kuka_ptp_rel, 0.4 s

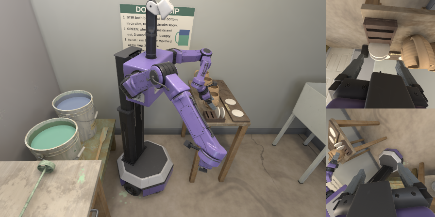R joints 133 18 -21 75 60 -97 -16, 522 -370 982, -11 56 -82, 8 -82 -57, 94. L joints 91 49 74 134 3 119 70, 450 187 911, 57 31 -76, -40 91 8, 94. Torso joints 734. Base. Camera 543 -929 1629, -31 74 -60, 90 42 5

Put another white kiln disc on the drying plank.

R: PTP_REL {A1 -0.18, A2 0.06, A3 0.07, A4 0.00, A5 -0.09, A6 0.23, A7 -0.18}
L: PTP_REL {A1 -3.63, A2 -2.52, A3 -2.22, A4 -1.97, A5 -7.03, A6 1.14, A7 5.27}
SET_torso({t1 1.8})
